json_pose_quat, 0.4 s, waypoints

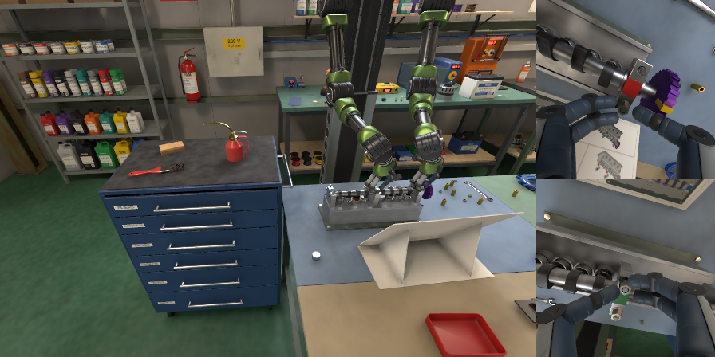R 534 -82 157, 0 -1 -100, 35 -94 1, 12, tips 0 -16 128, 12 12 130, -12 16 131. L 536 108 159, 0 -1 -100, -34 94 -1, 17, tips 0 17 129, 12 -19 131, -12 -15 130. Base. Camera 1364 -581 802, -83 4 -56, 6 100 -2
{"right": {"position": [0.534, -0.082, 0.157], "rotation": [0.007, 0.984, 0.177, -0.002], "gripper": 0.012, "thumb": [0.000, -0.016, 0.128], "index": [0.012, 0.012, 0.130], "middle": [-0.012, 0.016, 0.131]}, "left": {"position": [0.536, 0.108, 0.159], "rotation": [0.002, 0.173, -0.985, 0.004], "gripper": 0.017, "thumb": [0.000, 0.017, 0.129], "index": [0.012, -0.019, 0.131], "middle": [-0.012, -0.015, 0.130]}, "base": [0.000, 0.000, 0.000]}

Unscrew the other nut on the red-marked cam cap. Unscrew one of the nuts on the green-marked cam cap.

{"right": {"position": [0.537, -0.080, 0.157], "rotation": [0.002, 0.941, -0.339, 0.000], "gripper": 0.010, "thumb": [0.000, -0.018, 0.130], "index": [0.012, 0.008, 0.131], "middle": [-0.012, 0.012, 0.131]}, "left": {"position": [0.539, 0.107, 0.158], "rotation": [0.001, -0.338, -0.941, 0.001], "gripper": 0.008, "thumb": [0.000, 0.013, 0.129], "index": [0.012, -0.012, 0.131], "middle": [-0.012, -0.012, 0.130]}}
